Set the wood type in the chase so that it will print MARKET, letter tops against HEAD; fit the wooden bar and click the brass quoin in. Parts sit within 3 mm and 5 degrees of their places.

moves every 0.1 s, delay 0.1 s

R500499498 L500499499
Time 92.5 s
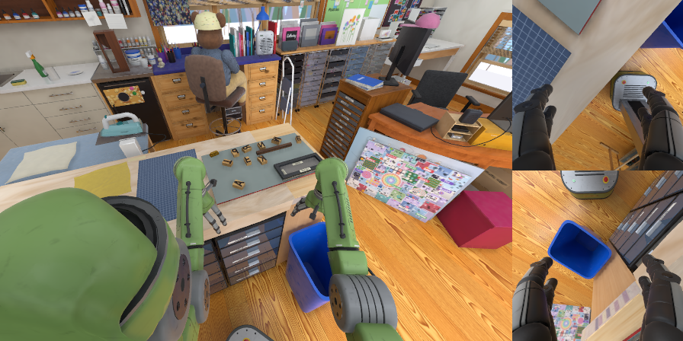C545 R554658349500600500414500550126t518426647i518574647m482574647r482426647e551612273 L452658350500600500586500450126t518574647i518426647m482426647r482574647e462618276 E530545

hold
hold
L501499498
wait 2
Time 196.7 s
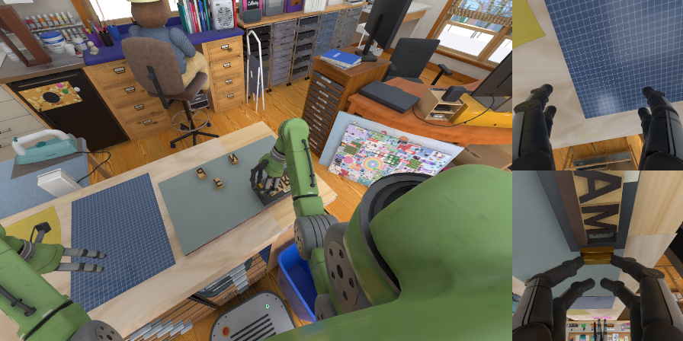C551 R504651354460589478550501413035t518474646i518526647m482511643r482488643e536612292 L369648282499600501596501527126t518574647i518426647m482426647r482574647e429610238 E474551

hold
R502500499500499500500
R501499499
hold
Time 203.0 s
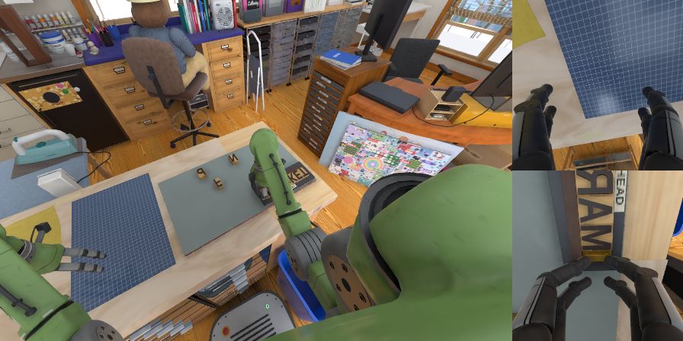C551 R506657353500600500553500415018t519483647i518517646m482517647r482483647e532618285 L370649282499600501596501527126t518574647i518426647m482426647r482574647e430611238 E474551

R500500499t500501500i500498500m500499500r500501500
R499504498
R499507498
R499508498
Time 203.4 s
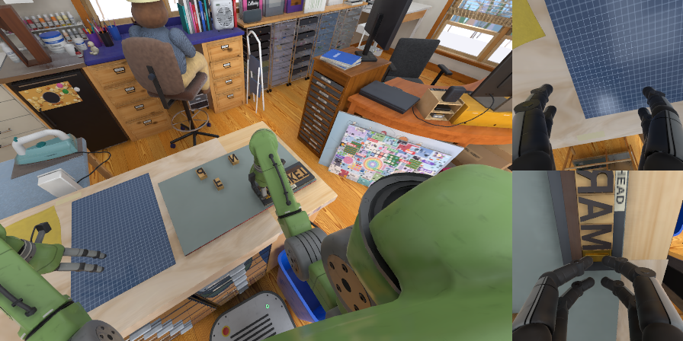C551 R506658353500600500553500415013t519486646i518515646m482513646r482486646e532619285 L370649282499600501596501527126t518574647i518426647m482426647r482574647e430611238 E474551

R500507499m500501500
R501509499
R501511499
hold
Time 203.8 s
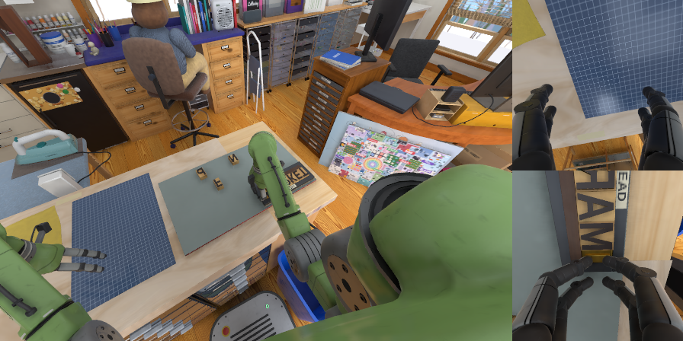C551 R505659354501600501553500415014t519485646i518515646m482515647r482485647e532620285 L369649282499600501596501527126t518574647i518426647m482426647r482574647e429611238 E474551

Ri500499501
R501507498i500499502
R501503498t500498501
R501498499499500501500
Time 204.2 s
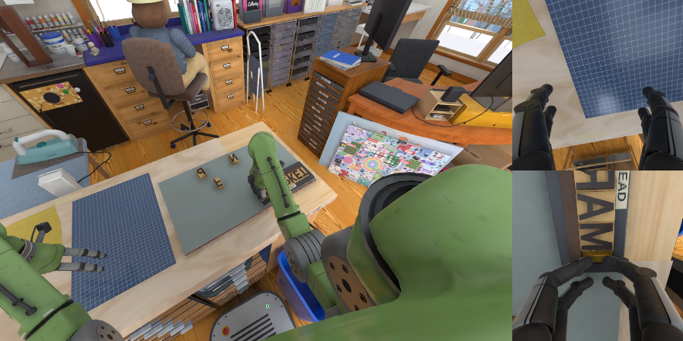C551 R505659354501600501553500415014t519485646i518515646m482515647r482485647e532620285 L369649282499600501596501527126t518574647i518426647m482426647r482574647e429611238 E474551

R500495499t499499501
R500494499
R501496498t500501500
Ri500500499
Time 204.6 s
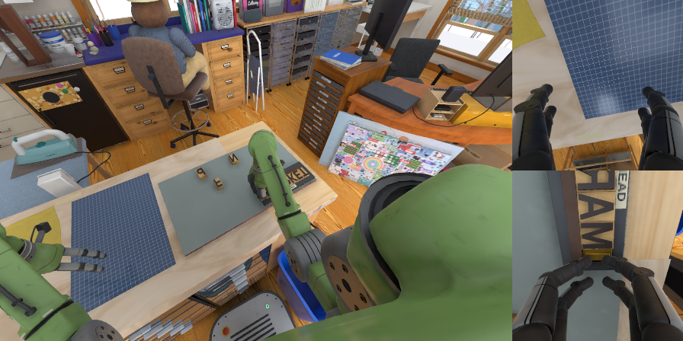C551 R505658353500600500553500415015t518484647i518515648m482515647r482485647e532619284 L370649282499600501596501527126t518574647i518426647m482426647r482574647e430610237 E474551

hold
R501498500t500498500i500502499m500502500r500498500
R501493500t500493500i500508500m500508500r500492500
R500485500t500487500i500513500m500513500r500487500
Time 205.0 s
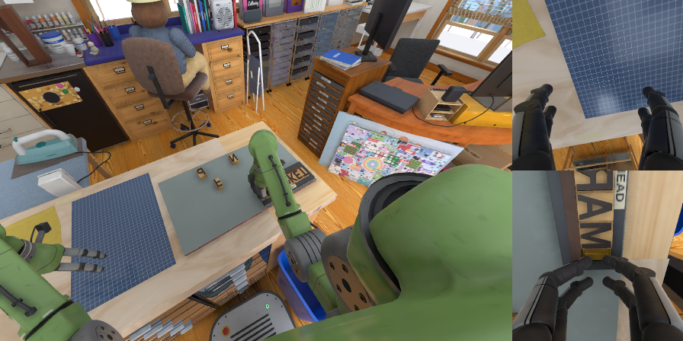C551 R505657353500600500553500415016t518484647i518516646m482516647r482484647e532619284 L370649282498600501596501527126t518574647i518426647m482426647r482574647e430610238 E474551

R495475503t500484500i500517500m500517500r500483500
R489467507t500484500i500517500m500517500r500483500
R477466514
R466468517m500506500
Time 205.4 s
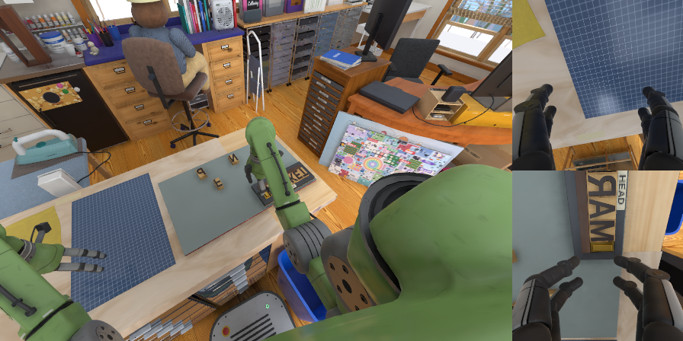C551 R502646356500600500553500415054t518465647i518534647m482534647r482466647e530611287 L369649282498600501596501527126t518574647i518426647m482426647r482574647e429610238 E474551

R461477509
R462488496
R474495487
R488497485
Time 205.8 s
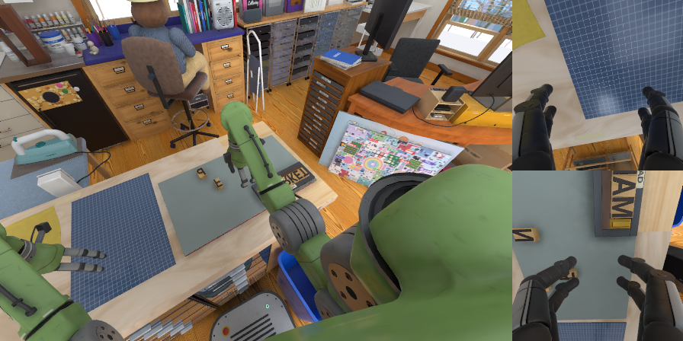C551 R486638357501600500553500415060t518462647i518538647m482538647r482462647e523602294 L370649281499600501596501527126t518574647i518426647m482426647r482574647e430610237 E474551

R498499490
hold
hold
hold
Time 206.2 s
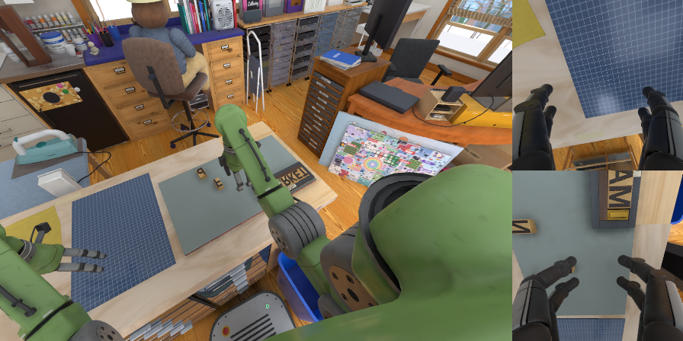C551 R484638355500600501553500415060t518462647i518538647m482538647r482462647e522601293 L370649282498600501596501527126t518574647i518426647m482426647r482574647e430611238 E474551

hold
hold
hold
hold
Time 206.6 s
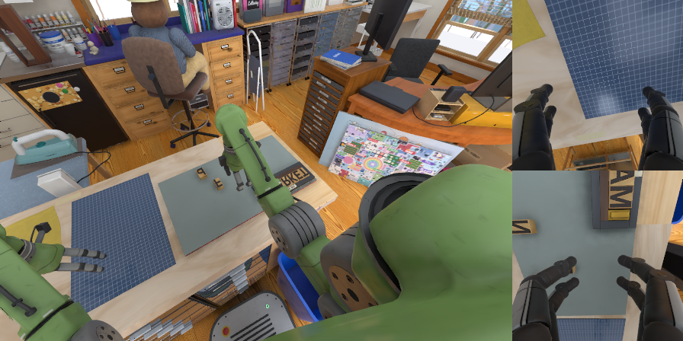C551 R484638355500600500553500415060t518462647i518538647m482538647r482462647e523601293 L370649282499600501596501527126t518574647i518426647m482426647r482574647e430610237 E474551

R501499499
hold
hold
hold
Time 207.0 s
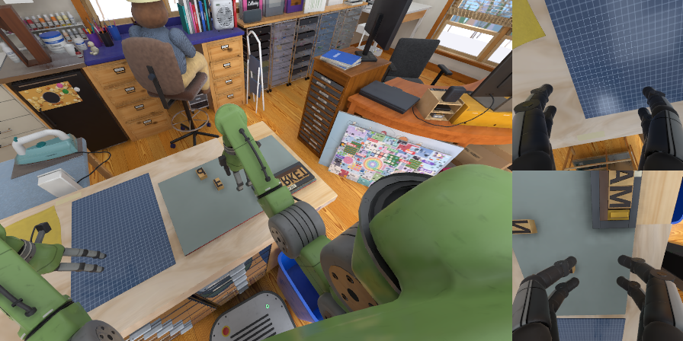C551 R484638355500600500553500415060t518462647i518538647m482538647r482462647e522601293 L370649282499600501596501527126t518574647i518426647m482426647r482574647e430611238 E474551

hold
hold
hold
hold
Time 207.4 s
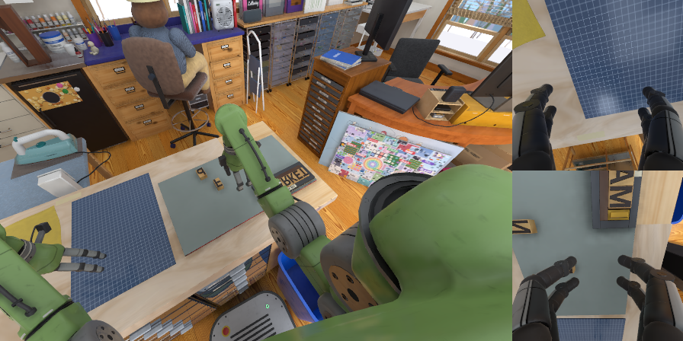C551 R484638355500600500553500415060t518462647i518538647m482538647r482462647e522601293 L370649282499600501596501527126t518574647i518426647m482426647r482574647e430610238 E474551

hold
hold
hold
hold
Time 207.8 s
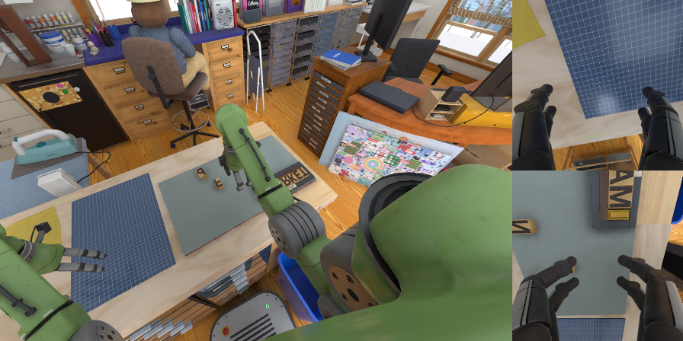C551 R484638355500600500553500415060t518462647i518538647m482538647r482462647e522601293 L370649282499600501596501527126t518574647i518426647m482426647r482574647e430610238 E474551

done
